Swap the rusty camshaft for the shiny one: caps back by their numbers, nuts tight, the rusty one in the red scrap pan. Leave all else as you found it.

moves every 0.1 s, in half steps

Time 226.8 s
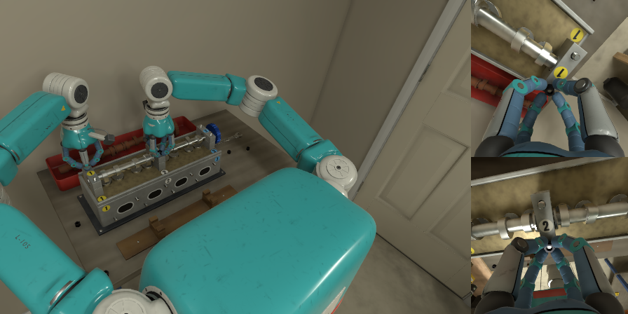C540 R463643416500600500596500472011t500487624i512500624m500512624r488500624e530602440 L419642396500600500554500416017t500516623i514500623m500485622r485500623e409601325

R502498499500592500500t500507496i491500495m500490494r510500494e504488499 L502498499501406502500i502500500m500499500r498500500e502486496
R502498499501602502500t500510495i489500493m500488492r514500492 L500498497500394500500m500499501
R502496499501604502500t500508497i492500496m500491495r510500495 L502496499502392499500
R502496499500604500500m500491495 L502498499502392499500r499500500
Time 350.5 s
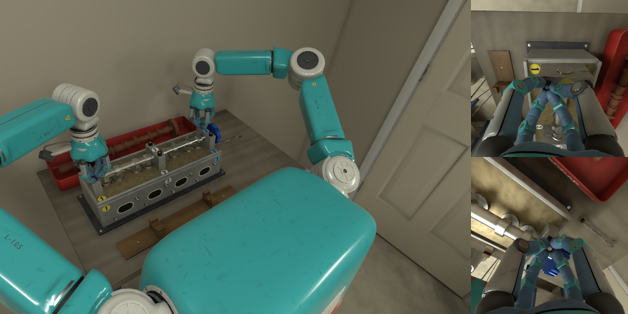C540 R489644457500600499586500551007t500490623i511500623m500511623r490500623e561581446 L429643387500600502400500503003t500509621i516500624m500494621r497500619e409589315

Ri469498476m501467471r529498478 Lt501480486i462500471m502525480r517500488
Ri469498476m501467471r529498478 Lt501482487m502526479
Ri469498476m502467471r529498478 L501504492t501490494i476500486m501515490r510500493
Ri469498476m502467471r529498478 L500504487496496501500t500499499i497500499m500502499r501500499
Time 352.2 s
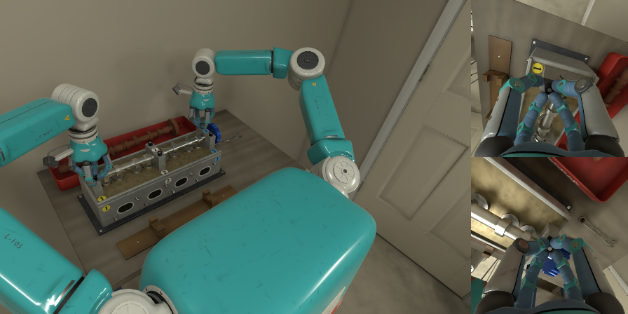C540 R489644457500600499586500551007t500490623i511500623m500511623r490500623e561581446 L429643385500600500402500479012t500513621i520500625m500488621r491500620e409588315

Ri469498476m502467471r529498479 L500506494498502501500
Rt501524482i469498476m502467471r529498479 Lt500504502
Rt501524482i469498476m502467471r528497479 L502500496500504500500t500497499i493500497m500504499r503500499
Rt501524482i469498476m502467471r528497479 L502500499500512500500t500487493i480500488m500517491r517500491
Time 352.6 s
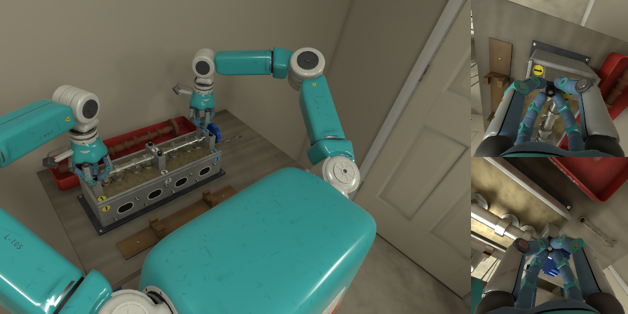C540 R489644457500600499586500551007t500490623i511500623m500511623r490500623e561581446 L429643385500600499402499481018t500517623i515500625m500486622r486500623e409588315

Rt501524482i469498476m502467471r528497479 L502500499500528500500t500479487i469500477m500527481r528500481
Rt501524482i469498476m502467471r528497479 L499500498500552500500t500480486i466500472m500529477r531500476
Rt501524482i469498476m502467471r528497479 L497500500500580500500t500482488i466500472m500526480e496510501
R502498499t501524482i469498476m502467471r528497479 L500498500500496500500t500480487i466500473m500522483r530500477
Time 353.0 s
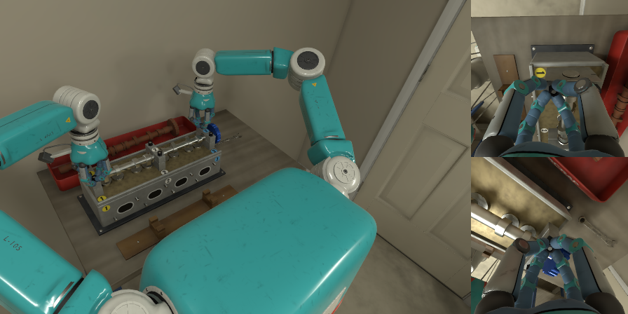C540 R489644457500600499586500551007t500490623i511500623m500511623r490500623e561581446 L430644384501600498402501518006t500515622i514500624m500496618r487500622e408589315

Ri469498476m502467471r528497480 Lm500520483
Rt501524482i469498476m502467471r528497479 L496498501i469500475
Rt501524482i469498476m502467471r528497479
Rt501524482i469498476m502467471r528497479 L496498501501500502500
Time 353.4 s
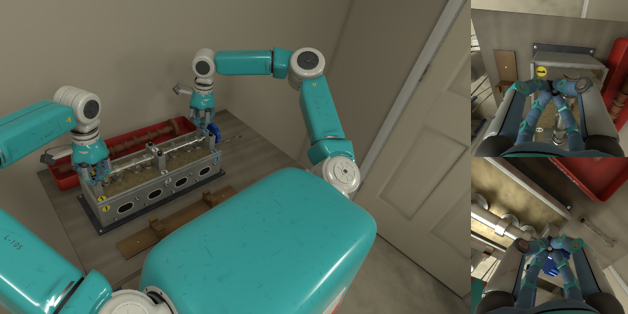C540 R489644457500600499586500551007t500490623i511500623m500511623r490500623e561581446 L430644384501600498400501501006t500515622i512500623m500496618r487500622e409588315

Rt501524482i469498476m502467471r528497479 Lt500480488i473500479m500519485r528500480
Ri469498476m502467471r528497480 L493496504504498502500t500490495i486500492m500509494r514500492
Ri469498476m502467471r528497480 L490494506504494502500t500501500i501500500m500499500r500500501
Ri469498476m502467471r528497480 L488494508504492502500r499500500
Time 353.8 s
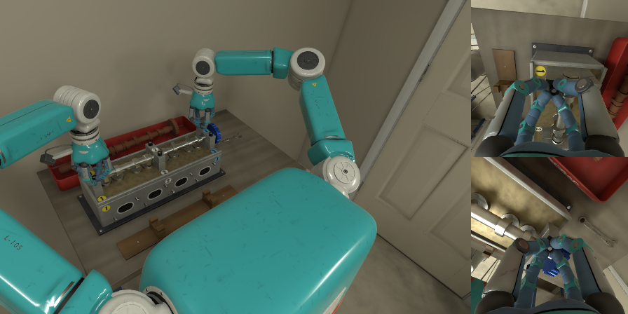C540 R489644457500600499586500551007t500490623i511500623m500511623r490500623e561581446 L430643385500600499400500499010t500516622i514500624m500493619r487500622e409588315

Ri469497476m502467471r528497480 L485494507504492502500
Ri469497476m502467471r528497480 L488496505503488503500
Ri469497476m502467471r528497480 L491498502501480502500
Ri469497476m502467471r528497480 L496498501501460502500t500498500i494500497m500507497
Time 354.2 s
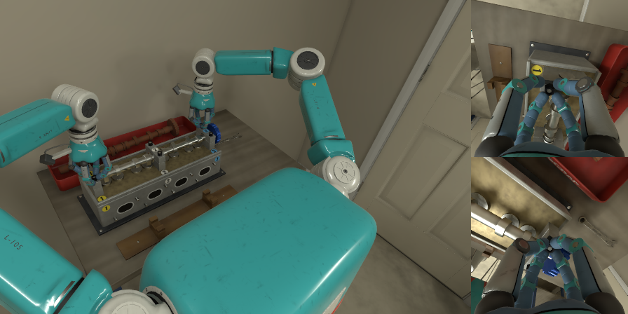C540 R489644457500600499586500551007t500490623i511500623m500511623r490500623e561581446 L428643385500600500401500488014t500516622i518500625m500489621r486500622e409588315

Rt501524482i469497476m502467471r528497480 L496498501501436502500i493500497m500508496
Rt501524482i469497476m502467471r528497480 L498498501501446502500i492500496m500510495
Rt501524482i469497476m502467471r528497480 L498496501500474500500i492500497m500511495
Rt501524482i469497476m502467471r528497480 Li492500497m500511494
